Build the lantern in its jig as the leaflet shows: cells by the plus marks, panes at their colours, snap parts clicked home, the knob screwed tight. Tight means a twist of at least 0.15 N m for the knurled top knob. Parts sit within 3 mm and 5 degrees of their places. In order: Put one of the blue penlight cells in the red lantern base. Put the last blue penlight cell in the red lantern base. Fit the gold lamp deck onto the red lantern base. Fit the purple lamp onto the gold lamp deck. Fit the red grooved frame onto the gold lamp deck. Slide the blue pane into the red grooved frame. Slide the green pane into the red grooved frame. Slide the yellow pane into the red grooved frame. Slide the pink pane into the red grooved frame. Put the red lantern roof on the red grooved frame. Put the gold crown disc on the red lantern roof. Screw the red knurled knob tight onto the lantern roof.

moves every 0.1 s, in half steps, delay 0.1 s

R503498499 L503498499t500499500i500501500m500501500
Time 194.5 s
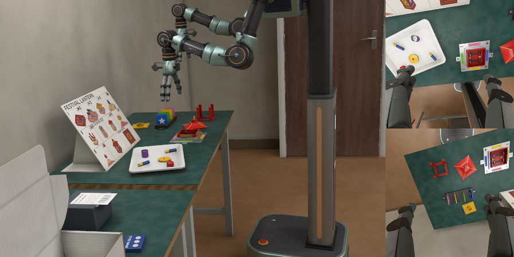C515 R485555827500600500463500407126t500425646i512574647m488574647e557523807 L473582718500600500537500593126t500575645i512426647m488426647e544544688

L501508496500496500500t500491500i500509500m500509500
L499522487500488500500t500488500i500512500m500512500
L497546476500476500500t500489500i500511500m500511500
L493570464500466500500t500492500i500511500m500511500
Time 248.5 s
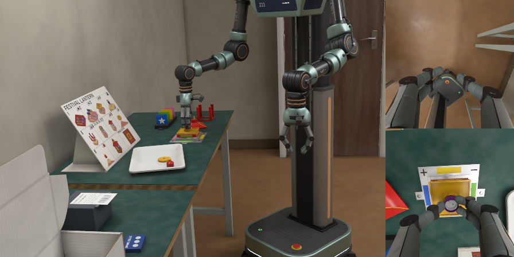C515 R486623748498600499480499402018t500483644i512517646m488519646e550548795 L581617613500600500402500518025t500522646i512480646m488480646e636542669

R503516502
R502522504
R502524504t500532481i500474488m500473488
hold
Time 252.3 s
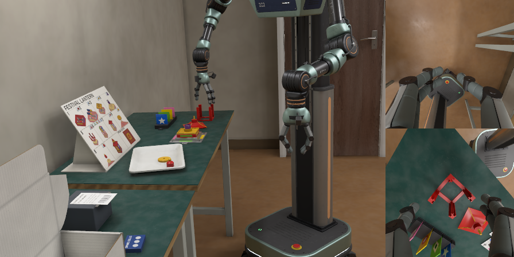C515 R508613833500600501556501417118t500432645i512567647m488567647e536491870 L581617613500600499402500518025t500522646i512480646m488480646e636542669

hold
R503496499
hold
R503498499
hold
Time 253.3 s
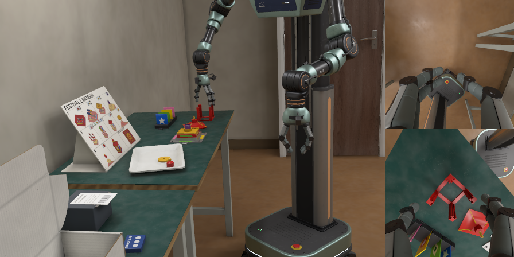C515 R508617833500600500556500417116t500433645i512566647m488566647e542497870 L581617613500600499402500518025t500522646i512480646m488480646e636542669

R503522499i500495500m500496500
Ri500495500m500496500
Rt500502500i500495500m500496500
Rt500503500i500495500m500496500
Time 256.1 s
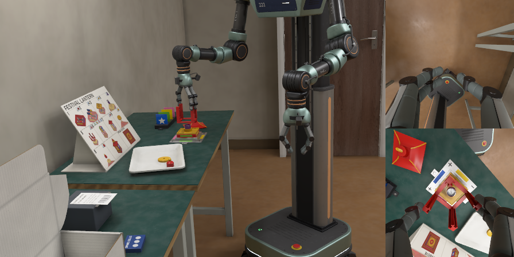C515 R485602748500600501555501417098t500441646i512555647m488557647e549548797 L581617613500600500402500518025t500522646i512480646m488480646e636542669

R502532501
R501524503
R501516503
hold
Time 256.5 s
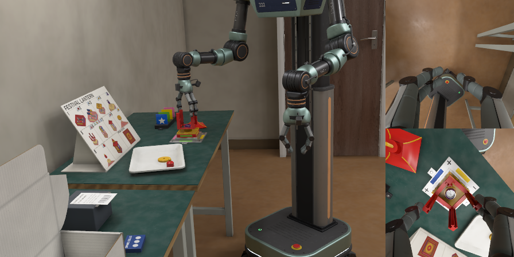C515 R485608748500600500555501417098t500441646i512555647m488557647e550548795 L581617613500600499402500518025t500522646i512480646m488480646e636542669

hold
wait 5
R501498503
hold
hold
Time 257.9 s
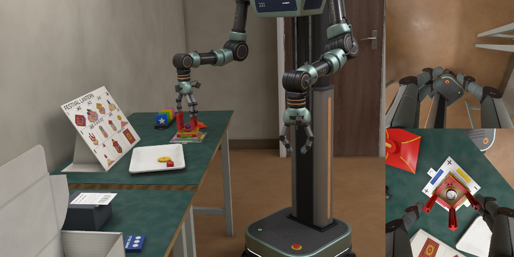C515 R485610748500600501554501416098t500441646i512555647m488557647e549548796 L581617613500600500402500518025t500522646i512480646m488480646e636542669

R501510503
R501510503
R502506501
R501498503t500513500i500489500m500486501
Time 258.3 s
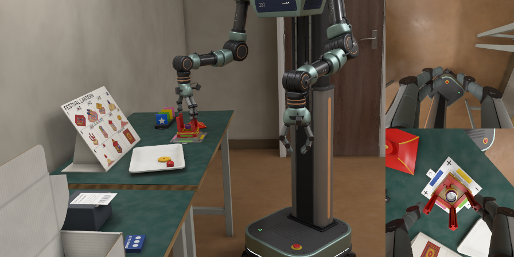C515 R485612749500600501553501415095t500443646i512554647m488557647e549548795 L581617613500600500402500518025t500522646i512480646m488480646e636542669

hold
hold
hold
hold
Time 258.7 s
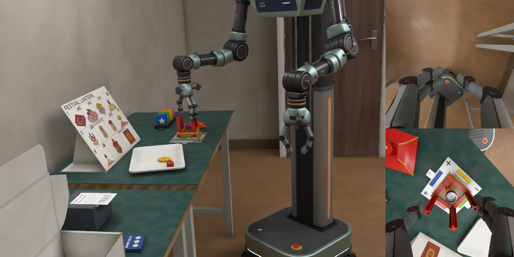C515 R486612749501600501552500415093t500444646i512553647m488556647e549548795 L581617613500600500402500518025t500522646i512480646m488480646e636542669

hold
R501492503
R501484503
hold
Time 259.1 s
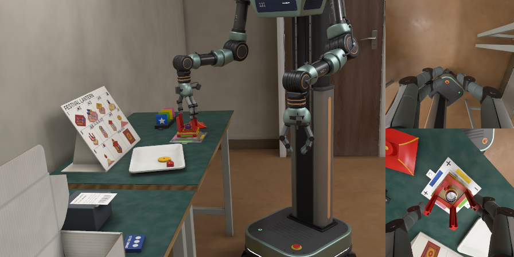C515 R486611749500600501552500415090t500446646i512551647m488555647e549548796 L581617613500600500402500518025t500522646i512480646m488480646e636542669

Rt500512500i500490500m500489500
R502498501t500509499i500491499m500492499
Rt500509499i500491499m500492499
Rt500508498i500491499m500492498
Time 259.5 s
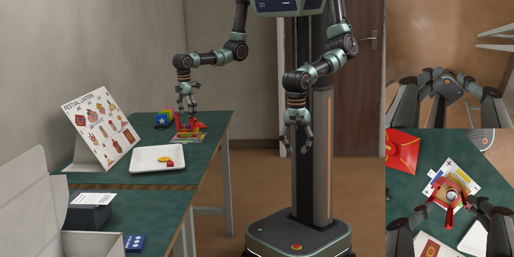C515 R485610749500600501553501415062t500461646i512540646m488541647e549548796 L581617613500600500402500518025t500522646i512480646m488480646e636542669

Rt500512498i500486499m500487498
Rt500511498i500486499m500487499
Rt500510499i500487499m500487499
Rt500509499i500488499m500488499
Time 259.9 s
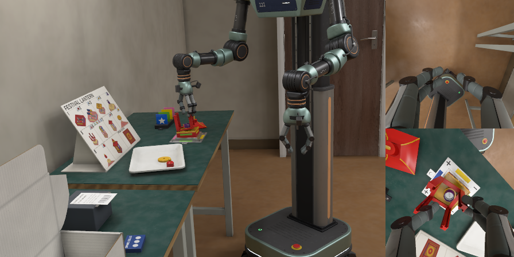C515 R486610748500600501553500415040t500473644i512529646m488531646e549548796 L581617613500600500402500518025t500522646i512480646m488480646e636542669

Rt500508499i500489499m500489499
Rt500507498i500489498m500489498
Rt500506498i500489498m500489498
Rt500504499i500491498
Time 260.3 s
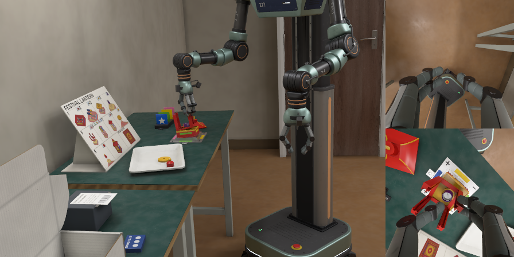C515 R486609748500600500553500415023t500482642i512521645m488524645e549548795 L581617613500600500402500518025t500522646i512480646m488480646e636542669

Rt500502500
Ri500494499
hold
hold
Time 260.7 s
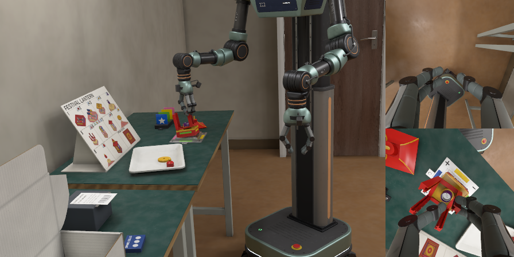C515 R486609748500600500553500415017t500485642i512518645m488520644e549548795 L581617613500600500402500518025t500522646i512480646m488480646e636542669

hold
hold
hold
hold
hold
Rm500495500
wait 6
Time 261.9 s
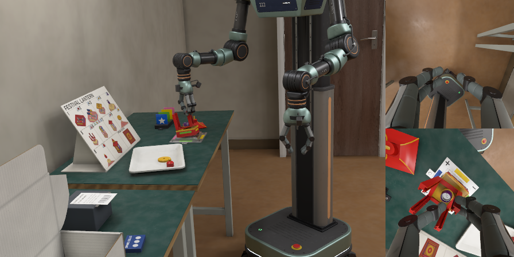C515 R486609748500600500553500415016t500485642i512517645m488520645e549548795 L581617613500600500402500518025t500522646i512480646m488480646e636542669

hold
hold
R499506509
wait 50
R499500504500500500500
hold
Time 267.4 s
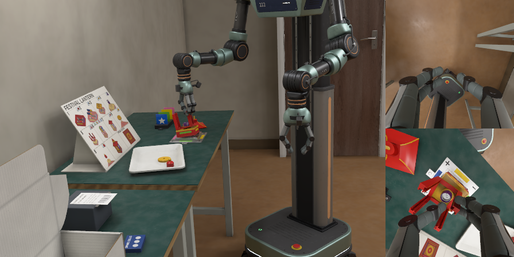C515 R486609748500600500553500415016t500485642i512517644m488519645e549548795 L581617613500600500402500518025t500522646i512480646m488480646e636542669

Rt500504500i500493499m500492499
R499502504
R501500503500500500500t500504500i500493499
R499500504i500495499
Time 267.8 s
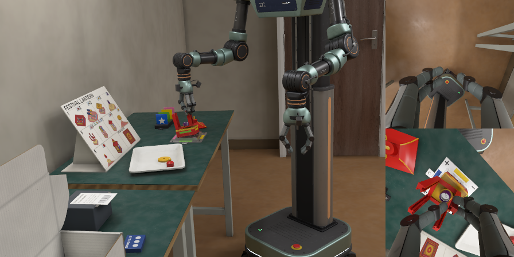C515 R486609747501600500553499415009t500488642i512513644m488515645e549548795 L581617613500600500402500518025t500522646i512480646m488480646e636542669

Rt500504499i500494499m500493499
Rt500505499i500494499
Rt500504499m500494499
Rt500501499i500498499m500498499
Rt500499499i500501499m500501499
Rt500498500i500502500m500502500
Rt500496500i500504500m500503500
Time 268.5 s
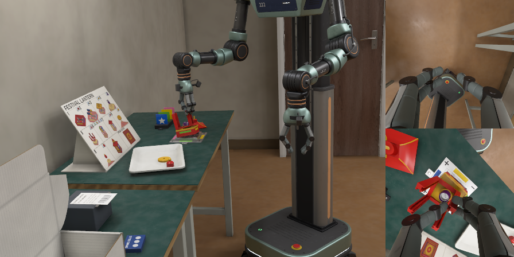C515 R486608747501600500553499415008t500488642i512512645m488515645e549548795 L581617613500600500402500518025t500522646i512480646m488480646e636542669

Rt500495500i500504500m500504500
Rt500487502i500513501m500512501
Rt500478503i500525501m500523501
Rt500479503i500528500m500525500
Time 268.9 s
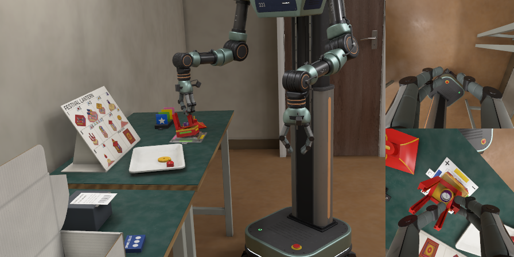C515 R486609748501600500553500415021t500482643i512519645m488521645e549548795 L581617613500600500402500518025t500522646i512480646m488480646e636542669

Rt500485502i500522500m500519500
Rt500493500i500506500m500505500
Rt500497500i500497501m500497501
hold
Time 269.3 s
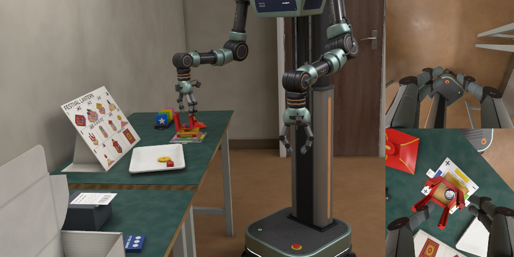C515 R486609748501600500553500415066t500462646i512545646m488544646e549548795 L581617613500600500402500518025t500522646i512480646m488480646e636542669

Rt500499500m500496500
Ri500498500
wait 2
R498490506t500493500i500506500m500507500
R493482514498496499500t500485500i500515500m500515500
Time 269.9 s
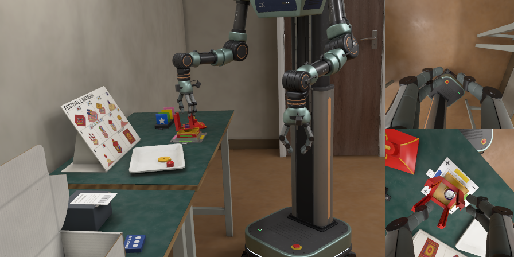C515 R486609748501600500553500415062t500460645i512539646m488539647e549548795 L581617613500600500402500518025t500522646i512480646m488480646e636542669

R486484524493492495500t500477500i500522500m500523500
R480490530487486491500t500478500i500522500m500522500
R477496530485484490500
R476498527488486489500
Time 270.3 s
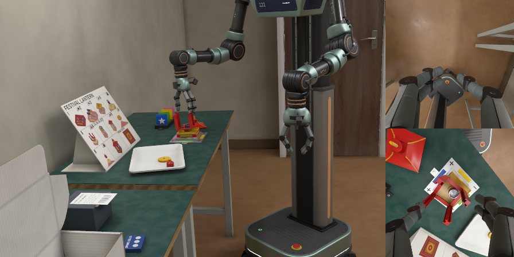C515 R483606752504600495558494419103t500439646i512559647m488560647e545547802 L581617613500600500402500518025t500522646i512480646m488480646e636542669

R486498517492492494500
hold
hold
R502496501500500500500
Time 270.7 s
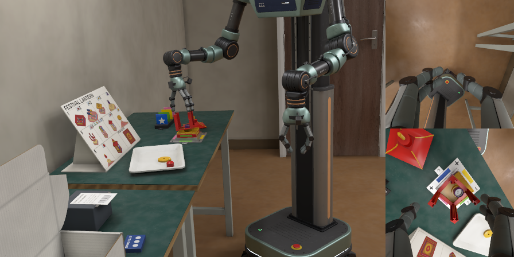C515 R480606755509599489563486423117t500432646i512566647m488566647e540545807 L581617613500600499402500518025t500522646i512480646m488480646e636542669

R502498501
hold
hold
hold
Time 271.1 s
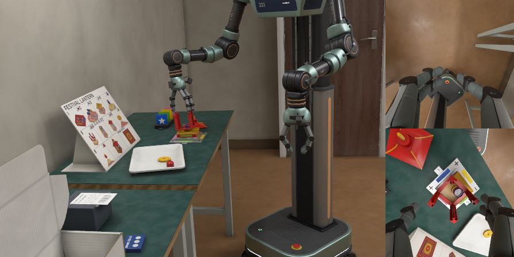C515 R480606755509599490563486423117t500432646i512566647m488566647e539545807 L581617613500600500402500518025t500522646i512480646m488480646e636542669

hold
hold
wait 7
R504508498
R505516493t500506500i500496500m500497500
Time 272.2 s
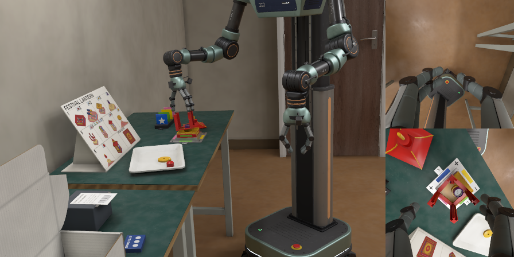C515 R480606755509599490563486423117t500432646i512566647m488566647e539545807 L581617613500600500402500518025t500522646i512480646m488480646e636542669

R505520493t500507500m500496500
R504520498i500496500m500496500
R504512501i500496500m500496500
R503502502498498499500i500496500m500496500
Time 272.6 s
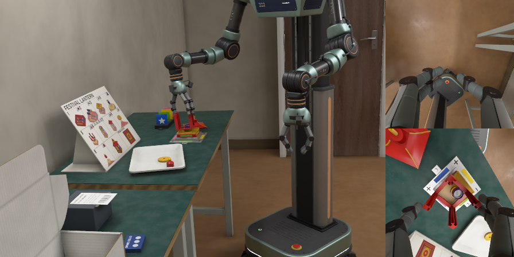C515 R480610754509599490563486423106t500439646i512562647m488562647e540546805 L581617613500600500402500518025t500522646i512480646m488480646e636542669

R502498501t500501500i500496500m500496500
R502498501500500500500t500502500i500496500m500496500
R502498501t500498500i500496500m500496500
Rt500501500i500499500m500499500
